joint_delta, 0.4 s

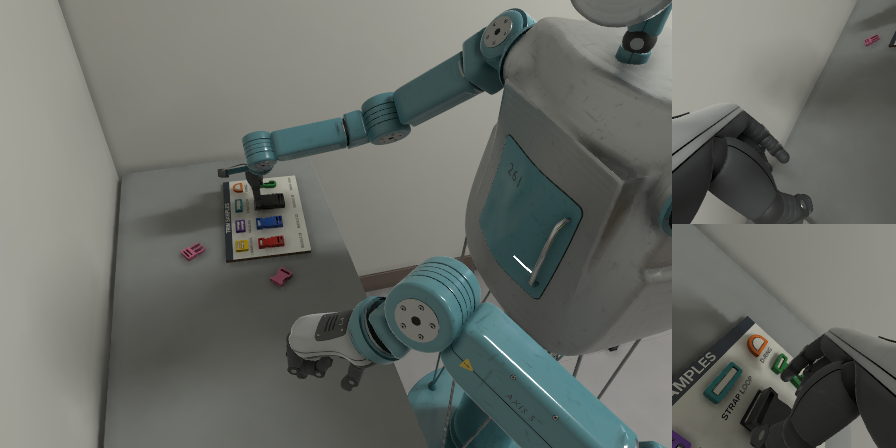R joints 38 31 -21 56 0 -86 96, 495 -520 51, 0 0 -100, -8 -100 0, 37, tips 15 11 125, 15 83 125, 6 43 75. L joints 67 49 -55 113 62 -76 26, 497 178 311, -1 0 -100, -86 51 0, 25, tips 15 -19 124, 15 -75 126, 7 -43 74. Torso joints 368. Base. Camera 580 488 852, -21 -71 -67, -96 27 2

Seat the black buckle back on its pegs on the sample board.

R501494498483496514504501t500499500i500500500m500500500 L500500500500500500500499t500500500i500500500m500500499
